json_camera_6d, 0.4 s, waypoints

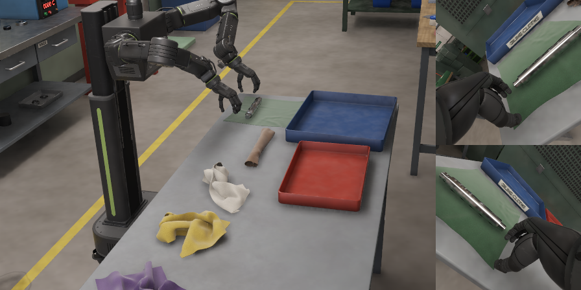R 47 -139 2381, 9 91 41, 95 5 -31, 44, tips 13 10 105, 18 65 106, 4 69 105, -10 68 102, -23 68 92. L 128 -233 2573, 9 90 42, -95 -6 31, 43, tips 13 -12 104, 18 -68 105, 3 -68 105, -11 -67 102, -23 -66 92. Base. Camera 1757, -5 -90 -43
{"right": {"position": [0.047, -0.139, 2.381], "rotation": [0.302, -0.419, 0.856, 0.949, 0.049, -0.311], "gripper": 0.044, "thumb": [0.013, 0.010, 0.105], "index": [0.018, 0.065, 0.106], "middle": [0.004, 0.069, 0.105], "ring": [-0.010, 0.068, 0.102], "little": [-0.023, 0.068, 0.092]}, "left": {"position": [0.128, -0.233, 2.573], "rotation": [-0.306, 0.423, -0.853, -0.948, -0.055, 0.313], "gripper": 0.043, "thumb": [0.013, -0.012, 0.104], "index": [0.018, -0.068, 0.105], "middle": [0.003, -0.068, 0.105], "ring": [-0.011, -0.067, 0.102], "little": [-0.023, -0.066, 0.092]}, "base": [0.000, 0.000, 0.000]}

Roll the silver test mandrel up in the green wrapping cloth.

{"right": {"position": [0.047, -0.126, 2.388], "rotation": [0.302, -0.419, 0.856, 0.949, 0.048, -0.311], "gripper": 0.033, "thumb": [0.013, 0.015, 0.105], "index": [0.018, 0.060, 0.106], "middle": [0.004, 0.060, 0.105], "ring": [-0.010, 0.060, 0.102], "little": [-0.023, 0.062, 0.092]}, "left": {"position": [0.130, -0.221, 2.579], "rotation": [-0.305, 0.422, -0.854, -0.948, -0.054, 0.312], "gripper": 0.030, "thumb": [0.013, -0.018, 0.104], "index": [0.018, -0.060, 0.105], "middle": [0.003, -0.060, 0.105], "ring": [-0.011, -0.060, 0.102], "little": [-0.023, -0.061, 0.092]}, "base": [0.000, 0.000, 0.000]}
